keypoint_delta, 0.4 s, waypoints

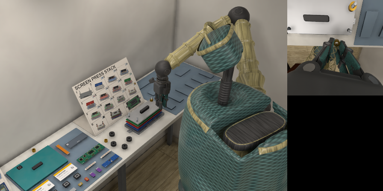R 109 1180 1526, 0 100 0, 83 0 56, 17. Base. Camera 1306, 1 59 81, 100 -1 0

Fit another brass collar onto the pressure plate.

R502491546508501507493501496
